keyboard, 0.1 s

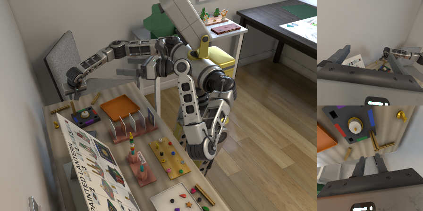R -469 859 1123, -28 89 36, -85 -6 -52, 32. L -126 489 817, -98 7 21, 22 19 96, 110. Base. Camera 1003, -1 64 77, 100 1 0

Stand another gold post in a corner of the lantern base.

R> d5 w12 k4 e1 l1
